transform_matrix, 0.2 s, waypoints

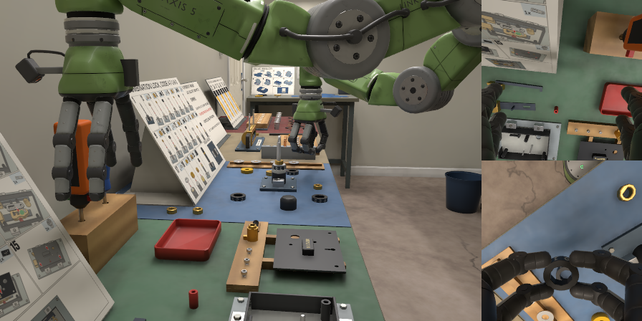R 410 -273 63, 0 0 -100, 7 100 0, 17, tips 19 -17 130, 18 15 130, -18 16 130, -18 -16 131. L 344 435 178, 0 0 -100, 54 -84 0, 126, tips 18 74 147, 18 -74 147, -18 -74 147, -18 74 147. Base. Camera -80 744 306, 56 -80 -23, -82 -58 -1
right matrix: -0.997 0.075 0.004 0.410 0.075 0.997 -0.003 -0.273 -0.004 -0.002 -1.000 0.063; gripper: 0.017; thumb: 0.019 -0.017 0.130; index: 0.018 0.015 0.130; middle: -0.018 0.016 0.130; ring: -0.018 -0.016 0.131
left matrix: 0.839 0.544 -0.002 0.344 0.544 -0.839 0.000 0.435 -0.001 -0.001 -1.000 0.178; gripper: 0.126; thumb: 0.018 0.074 0.147; index: 0.018 -0.074 0.147; middle: -0.018 -0.074 0.147; ring: -0.018 0.074 0.147
base: 0.000 0.000 0.000

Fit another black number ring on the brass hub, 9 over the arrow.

right matrix: -0.959 -0.282 -0.002 0.417 -0.282 0.959 0.005 -0.253 0.001 0.005 -1.000 0.092; gripper: 0.002; thumb: 0.019 -0.016 0.130; index: 0.018 0.012 0.129; middle: -0.018 0.013 0.129; ring: -0.018 -0.012 0.129
left matrix: 0.839 0.543 -0.001 0.344 0.543 -0.839 -0.001 0.435 -0.002 0.000 -1.000 0.178
